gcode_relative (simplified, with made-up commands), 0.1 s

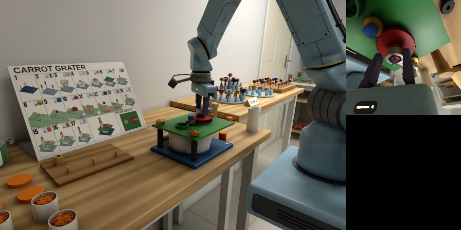R 437 61 133, 0 0 -100, 87 -49 0, 40. Camera -3 691 328, 64 -72 -28, -75 -67 2

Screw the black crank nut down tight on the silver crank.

G91 G1 X1.0 Y-0.3 Z12.9
